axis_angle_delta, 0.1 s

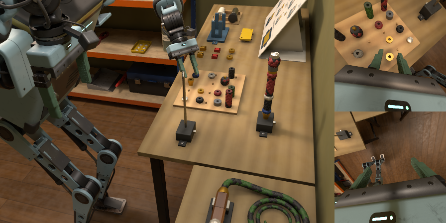R 382 -387 368, 0 0 -100, 0 -100 0, 110. L 471 207 61, 43 -48 -77, -76 -66 -1, 39. Base. Camera 750 -844 741, -27 74 -62, 95 29 -7

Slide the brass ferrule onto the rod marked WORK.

right position: 0.0 0.0 0.0
left position: -0.1 -0.1 -2.1; rotation: -0.52 -0.52 0.68 0.1
base: 0.0 0.0 0.0
